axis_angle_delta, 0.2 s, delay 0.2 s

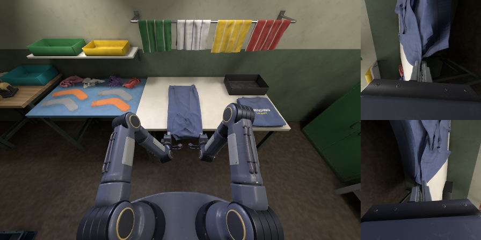R 567 -147 819, 90 -1 -44, 44 -1 90, 5. L 590 84 801, 94 -1 -34, -34 0 -94, 4. Base. Head 0 49. Camera 52 0 1579, 66 0 -75, 0 -100 0

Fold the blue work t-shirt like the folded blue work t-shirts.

right position: 0.0 0.0 0.0
left position: -0.1 0.0 0.9; rotation: 0.00 1.00 0.00 3.2; gripper: 0.4
base: 0.0 0.0 0.0
head: 0.1 0.0
